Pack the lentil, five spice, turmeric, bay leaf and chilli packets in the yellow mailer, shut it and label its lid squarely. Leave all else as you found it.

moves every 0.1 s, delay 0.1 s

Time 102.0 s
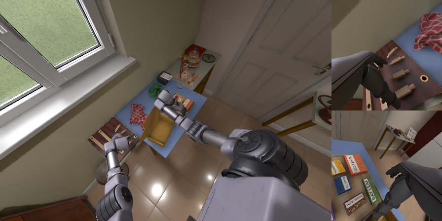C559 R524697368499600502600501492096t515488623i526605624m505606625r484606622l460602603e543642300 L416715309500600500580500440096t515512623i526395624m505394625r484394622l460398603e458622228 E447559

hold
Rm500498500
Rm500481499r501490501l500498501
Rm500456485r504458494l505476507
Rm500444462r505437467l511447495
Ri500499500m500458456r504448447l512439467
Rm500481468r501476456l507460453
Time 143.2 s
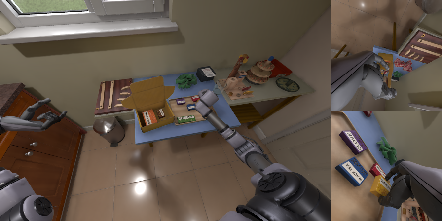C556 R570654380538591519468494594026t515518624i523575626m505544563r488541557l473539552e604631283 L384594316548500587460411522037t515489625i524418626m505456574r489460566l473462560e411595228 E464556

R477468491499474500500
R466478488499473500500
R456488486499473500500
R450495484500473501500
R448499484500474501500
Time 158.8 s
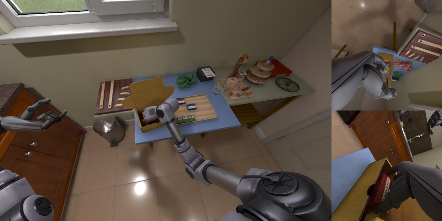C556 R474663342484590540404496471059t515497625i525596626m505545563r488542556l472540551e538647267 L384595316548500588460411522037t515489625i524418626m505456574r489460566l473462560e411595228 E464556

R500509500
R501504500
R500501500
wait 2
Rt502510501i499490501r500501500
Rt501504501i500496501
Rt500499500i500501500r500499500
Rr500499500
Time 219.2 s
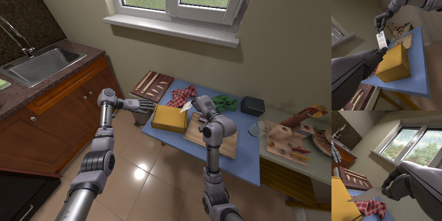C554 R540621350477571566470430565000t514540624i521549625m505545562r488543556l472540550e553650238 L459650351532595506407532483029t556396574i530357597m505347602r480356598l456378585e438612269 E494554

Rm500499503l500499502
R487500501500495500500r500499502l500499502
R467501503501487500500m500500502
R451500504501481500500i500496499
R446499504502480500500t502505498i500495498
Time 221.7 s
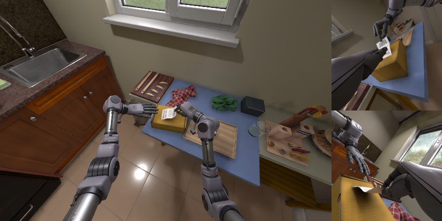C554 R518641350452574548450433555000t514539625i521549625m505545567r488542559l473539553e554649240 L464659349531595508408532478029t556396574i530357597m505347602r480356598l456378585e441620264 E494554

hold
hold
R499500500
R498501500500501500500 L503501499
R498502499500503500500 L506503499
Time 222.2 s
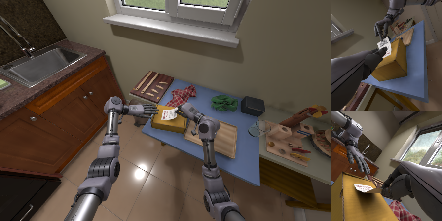C554 R518642350453574548450433555000t514539625i521549625m505545567r488542559l473539553e554650239 L464660349531595508408532478029t556396574i530357597m505347602r480356598l456378585e442620264 E494554

R499505498500503500500 L511505498
R500509497500503500500 L515506497
R503514498 L520507496
R505515499 L521510496
R505513500 L518513497
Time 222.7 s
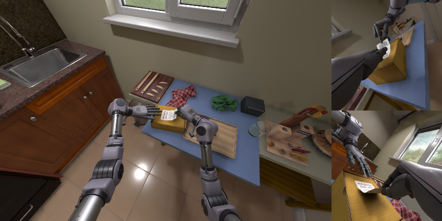C554 R519647350455574550453433557000t514539625i521549625m505545567r488542559l473539553e553651236 L473664347531595508408532478029t556396574i530357597m505347602r480356598l456378585e447623262 E494554

R503509500 L513514499
R501505500 L505516500
L502516500
L501514500
L500512500
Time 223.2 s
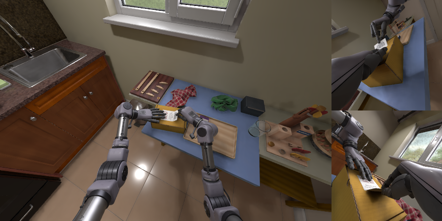C554 R520649350455574550453433557000t514539625i521548625m505545567r488542559l473539553e554651235 L476670347532594509408533478031t556396574i530356596m505344599r480354596l456378585e448623262 E494554

Rt502508497i499493497 L500510499i500502502m500503504
Rt502509497i499492497m500500499r500500499 Lm500504505
R500501499t502507498i499493497l500500499 Lm500505506
Rt502505499i499494498 Li500502503r500503504
Rt502504499i500495498l500500501 Lm500506507r500504505
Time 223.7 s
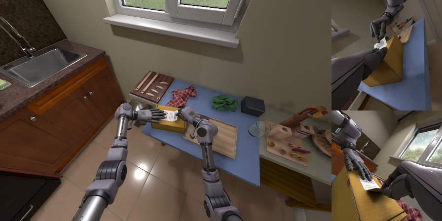C554 R520650350455574550453433557000t514539625i520548625m505545566r488542559l473539553e554651235 L476671347535593510409536479032t556396574i531354593m505343598r480353594l456378585e448623262 E494554

Rt501502499i500499500l500500501 Li500503504m500507508r501504506
Rt500501500i500502501 Li499505506m500508509r501506507l500501501
Rt500501500 Li499506507m500508509r501505506
Rt501500500i500502501 Lm500508509r501506507l500501501
Rt500499499 Li499506507m500508509
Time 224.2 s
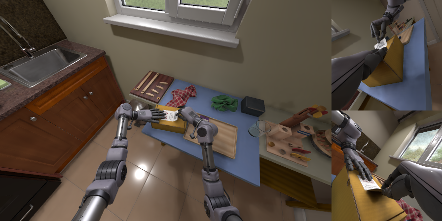C554 R520650350455574550453433557000t513539625i521550625m505544566r488542558l473539554e554651235 L476671347535593510409536479031t556396574i530355595m505344599r480353595l456378585e448623262 E494554

Rt500496499i500503500 Lm500509510
Rt501492500i501512501m500500503r500499503l500499502 Lm500509510
Rt502488500i501515500m500499505r500499505l500499504 Li499506507m500509510
R501500498t503484499i501517500m500500506r500499505l500499504 Lm500510510l500499500
Rt504484499i501509499m500499505r500499504l500499503 Lm500510510
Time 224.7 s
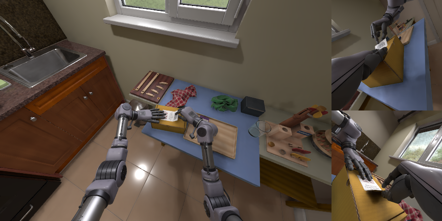C554 R520650350455574550453433557006t512531624i522560626m505544569r489541562l473538556e554651235 L477671347535593510409537480030t556396574i530356596m505345600r480354597l456379586e448623262 E494554

Rt504487499m500500504r500500503l500500502 Li499505506m500510510
Rt503492500r500500502 Li499505505m500510511l500500499
R502500498l500500501 Li499504505l500499498
R504499497t502499501 Ll500500499
R507498497500500501500t499507501 Li499505505
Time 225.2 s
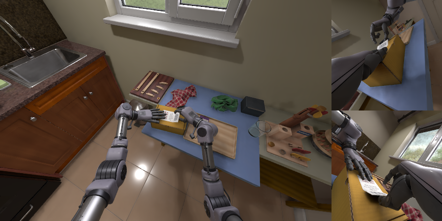C554 R520650350455574550453433557024t517516623i522567625m505544574r489540566l473538559e555651235 L477671347535593510409537480030t556396574i530356597m505345601r480354597l456377584e448623263 E494554

R511497497500500502500t498509501 Lr501505505l500501501
R515498497501500503500
R517498498501500504500t499505500 Li499506505r501506505
R521500499501500505500 Lr501507506
R525502500501500507500 Li499505506
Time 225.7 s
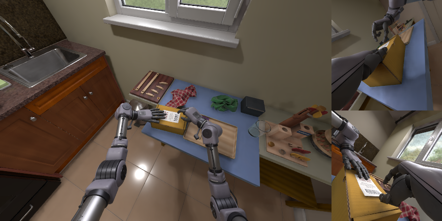C554 R528648349450571551457429556014t515526624i522567625m505544574r489540566l473538559e566652234 L477671347536593510409537480029t556396574i530357597m505346601r480355597l456378585e448623262 E494554

R527504500502500507500 Li499506506r501505505
R526505500502500507500 Li499506507
R519509500501500506500 Li499505506r501504505
R510513500 Li499506506
R503514500500500502500 Li499505506
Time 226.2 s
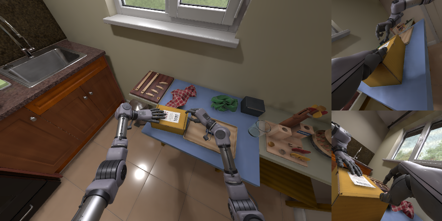C554 R538651349443564552464424555014t515526624i522567625m505544574r489540566l473538559e580650232 L477671347536593510409537480029t556396574i530357597m505346601r480355597l456378585e448623262 E494554

R500511500 Lr501506506
R499506499500500500500 Lr501507507
R499502499 Li499505505r501507508
Lr501507508
Lm500510510
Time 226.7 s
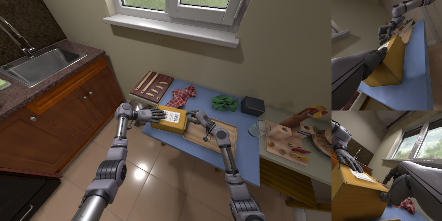C554 R539655349443563552465424555014t515526624i522567625m505544574r489540566l473538559e581650232 L477671347536593510409537480029t556396574i530357597m505346601r480355597l456378585e448623262 E494554

Lr501506507
Lm500510509
Lm500511510r501506506
hold
Lm500511511
Lm500512511
